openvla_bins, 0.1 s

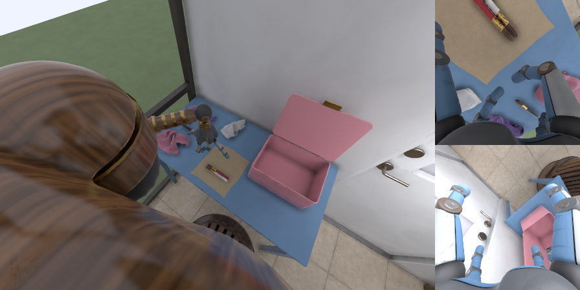R 772 136 380, 0 53 85, -82 -49 30, 195, tips 0 -110 179, 109 0 179, 0 109 179, -109 0 179. L -63 7 937, 0 53 85, -57 69 -44, 30, tips 0 25 163, 146 0 158, 0 -24 163, -145 0 159. Base. Head 35 58. Camera 1685, 0 -53 -85

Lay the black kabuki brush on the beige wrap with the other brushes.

128 128 128 128 128 128 255 128 128 128 128 128 128 128 128 128 128 128 128 120 117 134 128 129 129 39 128 128 128 128 128 128 128 128 128 128 128 128 128 128 128 128 128
